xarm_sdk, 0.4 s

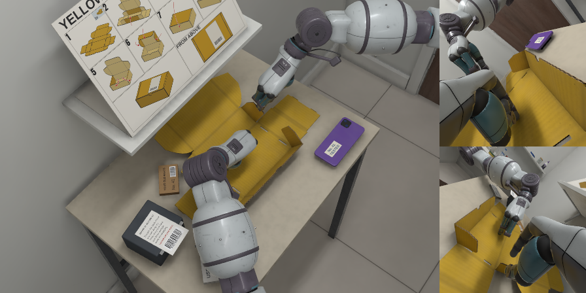R 870 -65 107, 25 10 -96, 4 99 11, 8, tips 21 38 153, 24 78 154, 9 55 84. L 854 74 22, 31 -26 -92, 7 97 -25, 0, tips 29 -55 100, 28 -50 149, 8 -54 93. Base. Camera 323 661 1338, 38 -37 -85, -75 -66 -5
right.set_servo_cartesian([869.8, -65.1, 107.3, 173.5, 14.0, 176.2])
right.set_gripper_position(60)
right.move_thumb(21.3, 37.8, 152.7)
right.move_index(23.7, 78.5, 154.2)
right.move_middle(8.6, 54.6, 83.8)
left.set_servo_cartesian([854.4, 74.3, 21.8, -164.9, 18.6, -179.2])
left.set_gripper_position(0)
left.move_thumb(29.2, -54.9, 99.7)
left.move_index(27.5, -50.5, 149.4)
left.move_middle(8.2, -54.2, 93.1)
base.move(0.0, 0.0, 0.0)

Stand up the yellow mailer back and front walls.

right.set_servo_cartesian([859.1, -97.4, 109.4, 163.2, 6.1, 160.7])
right.set_gripper_position(97)
right.move_thumb(21.6, 34.4, 152.8)
right.move_index(23.3, 81.7, 154.4)
right.move_middle(8.6, 54.4, 92.3)
left.set_servo_cartesian([857.7, 76.9, 4.9, -165.4, 18.3, -179.3])
left.move_thumb(29.2, -55.3, 99.8)
left.move_index(28.8, -44.3, 146.1)
left.move_middle(8.1, -54.2, 93.4)
base.move(-0.1, -0.1, 0.0)
